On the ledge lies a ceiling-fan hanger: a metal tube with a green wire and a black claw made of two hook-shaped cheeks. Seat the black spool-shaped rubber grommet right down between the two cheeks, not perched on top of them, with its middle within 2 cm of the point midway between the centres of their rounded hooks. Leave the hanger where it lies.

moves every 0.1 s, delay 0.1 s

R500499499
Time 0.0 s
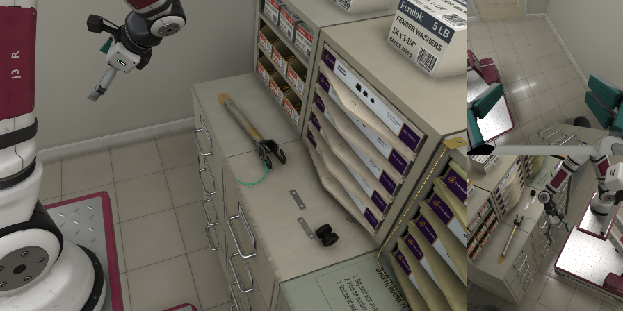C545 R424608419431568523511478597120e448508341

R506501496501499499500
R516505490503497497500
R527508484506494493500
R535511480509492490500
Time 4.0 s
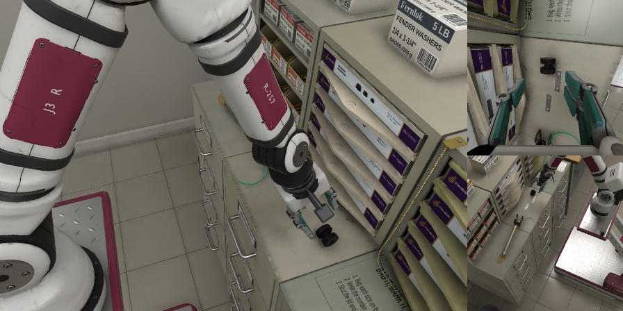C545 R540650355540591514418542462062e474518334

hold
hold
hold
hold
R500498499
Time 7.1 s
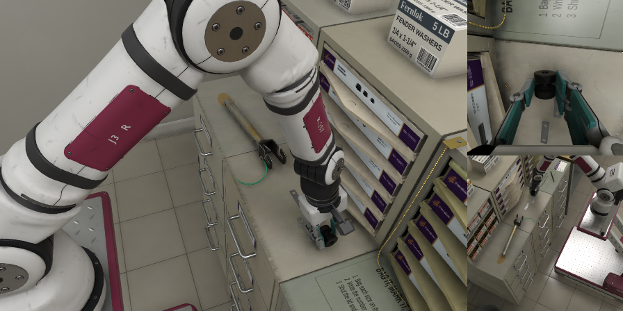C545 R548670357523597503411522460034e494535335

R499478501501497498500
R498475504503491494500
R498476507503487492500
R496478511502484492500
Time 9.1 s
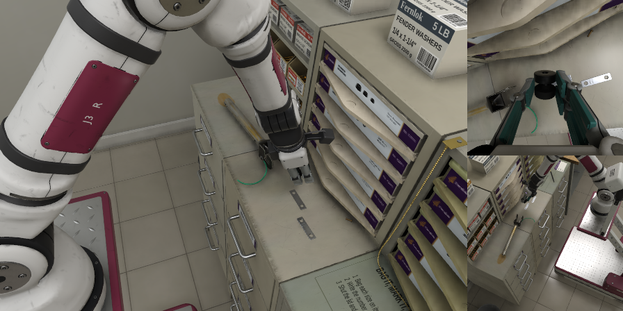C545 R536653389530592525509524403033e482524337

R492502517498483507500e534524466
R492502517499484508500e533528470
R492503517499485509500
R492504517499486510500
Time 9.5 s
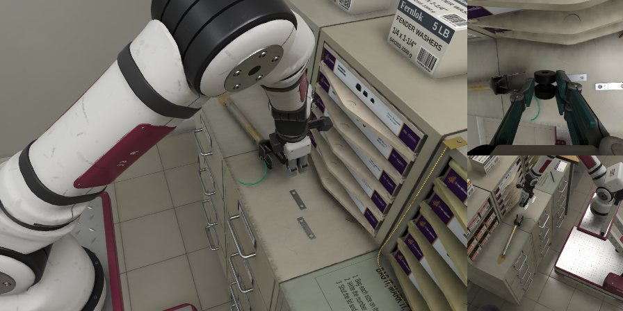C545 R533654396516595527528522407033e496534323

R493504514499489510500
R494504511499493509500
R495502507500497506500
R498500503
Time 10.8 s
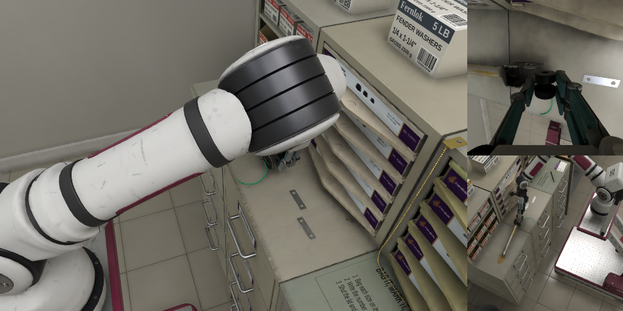C545 R528661408493596525542526413033e509553323

R495509507
R496508506
R497507505
R498508504
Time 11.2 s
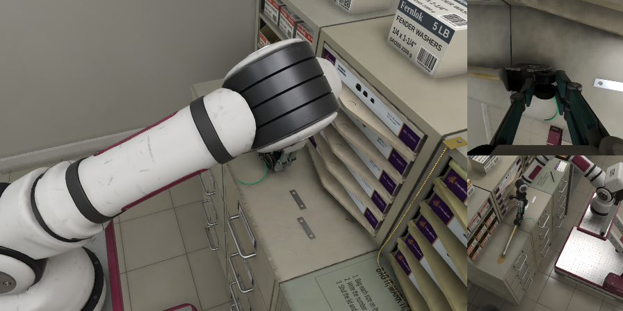C545 R526665411493596525542526413033e510555327

R498508503
R498507502
R499505501
hold
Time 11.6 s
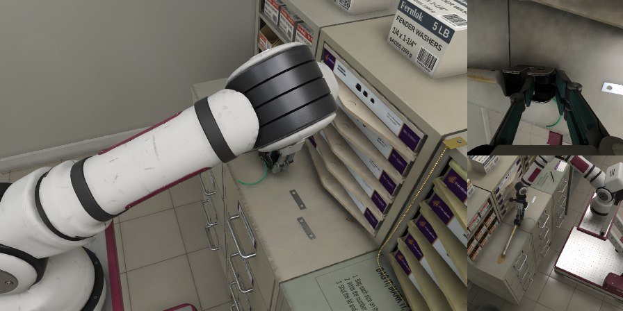C545 R525669413493596525542526413033e510557329

R500499500
hold
hold
R499499499500500500510
R499499499500500500506
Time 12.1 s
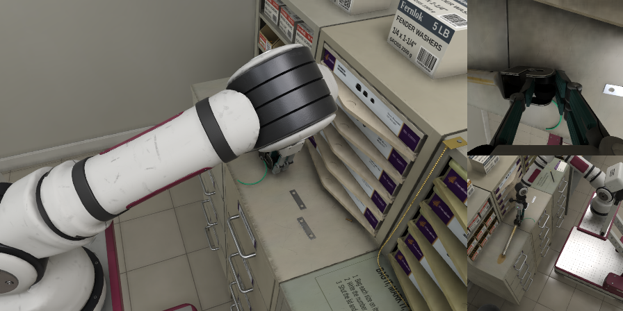C545 R525670413493596525542526413033e511558330

hold
R500498500
R500498500500500500515
hold
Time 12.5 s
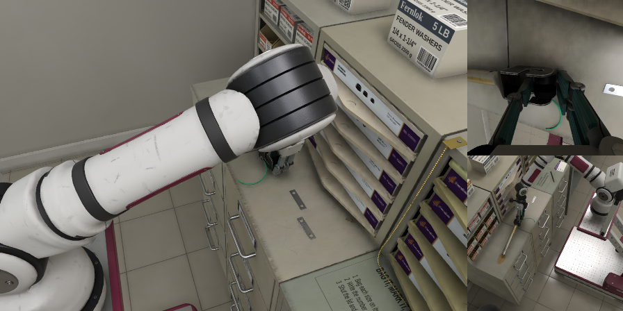C545 R525670413493596525542526413039e511558330

hold
hold
R500498499
R500492498
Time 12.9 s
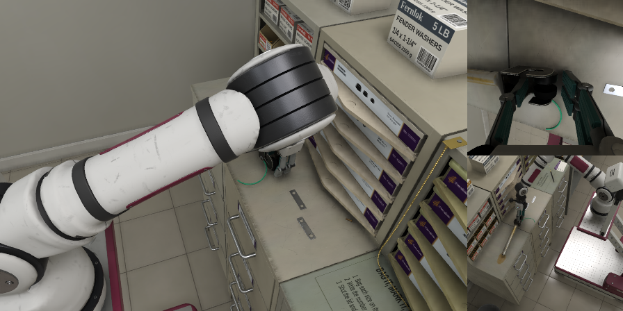C545 R525670413493596525542526413054e511558330

R500484497
R501476495
R502470494500500499520
R499465491501501494500
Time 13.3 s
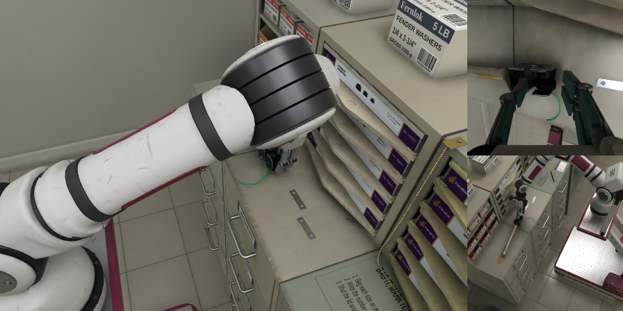C545 R526663411493596525542526413054e509554327

R496464487501503489536
R492468484501504485500
R488476482502504484519
R484483480502504485500
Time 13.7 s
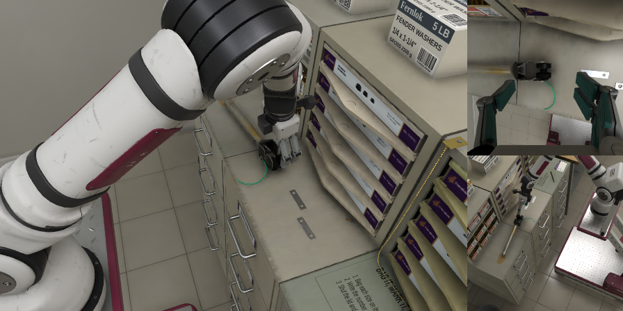C545 R524649406512595527542520412095e497536325

R484486480502504486517e442458527
R484488482501503489500e446468527
R487492485501502492500e457479523
R492496491e476490513
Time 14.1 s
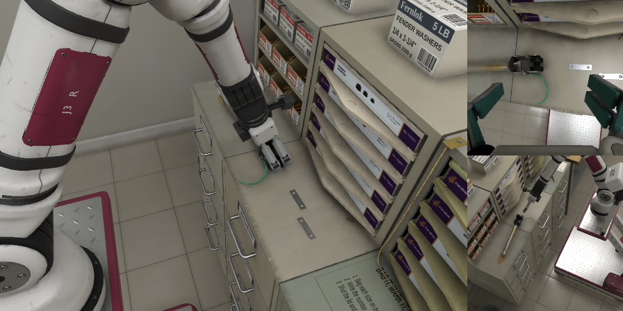C545 R517643397531590529541515410119e474518335

Re492497505
hold
hold
hold
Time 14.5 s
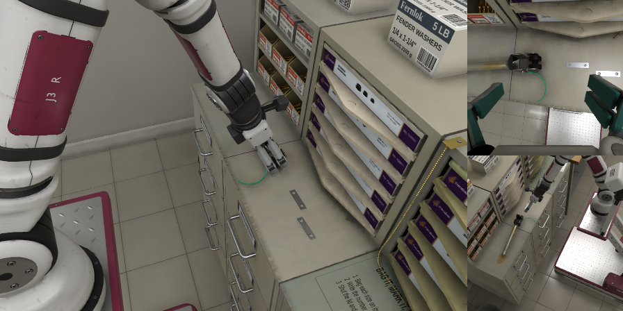C545 R516643396533590530541515410119e467515338

hold
hold
hold
hold
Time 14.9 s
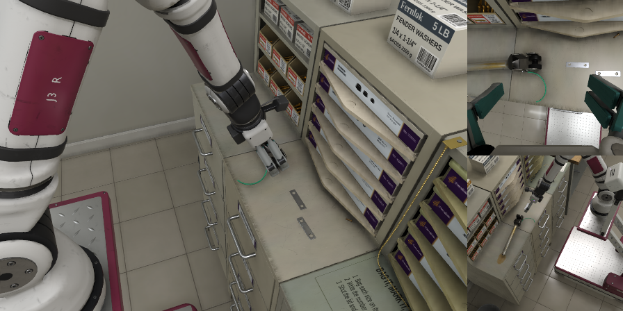C545 R516643396533590529541515410119e467515339

hold
hold
hold
hold
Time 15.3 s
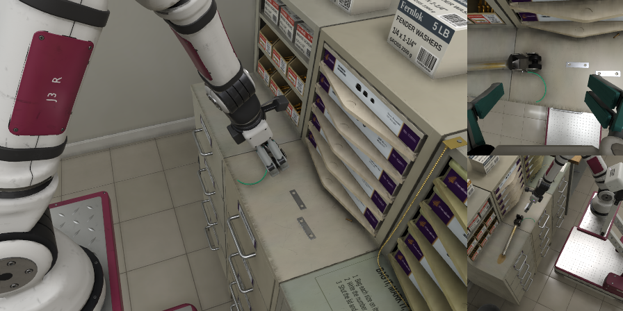C545 R516643396533590529541515410119e467515339

done
